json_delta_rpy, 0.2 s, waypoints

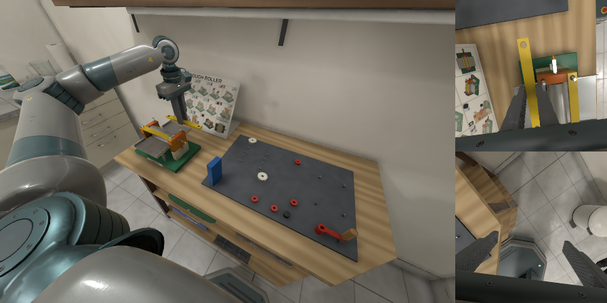R 405 -445 185, 0 0 -100, -69 -72 0, 128. L 531 490 181, 0 -1 -100, -100 1 0, 19. Base. Head 29 44. Camera 125 40 545, 63 35 -70, 49 -87 0

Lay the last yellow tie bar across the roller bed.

{"right": {"position": {"x": 0.0, "y": 0.1, "z": 0.2}}, "left": {"position": {"x": -21.5, "y": 63.2, "z": 1.1}, "rotation": {"roll": 0.4, "pitch": 0.1, "yaw": 0.1}, "grip": 0.00}, "base": {"forward": -0.1, "left": 0.1, "turn_left": 0.0}, "head": {"pan": -0.1, "tilt": 0.0}}
